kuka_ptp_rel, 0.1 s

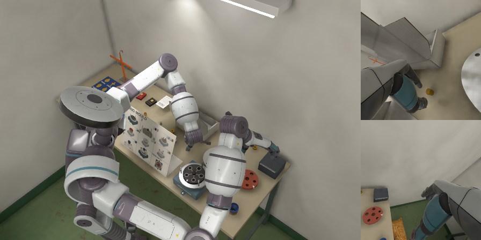R joints 98 35 -49 106 56 -108 52, 723 -123 1329, 1 0 -100, 100 0 1, 119, tips 21 -14 152, 30 130 154, 6 130 155. L joints 111 52 -129 122 70 -98 155, 459 343 859, -27 2 -96, -8 -100 0, 18, tips 21 -32 153, 22 -85 155, 9 -54 93. Torso joints 516. Base. Camera 388 -939 2440, 2 69 -72, 100 -7 -4

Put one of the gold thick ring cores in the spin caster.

R: PTP_REL {A1 0.05, A2 -0.06, A3 -0.03, A4 0.06, A5 -0.01, A6 -0.09, A7 0.08}
L: PTP_REL {A1 -0.01, A2 0.20, A3 -0.09, A4 0.22, A5 -0.36, A6 0.09, A7 0.22}
L: GRIP(17.4)
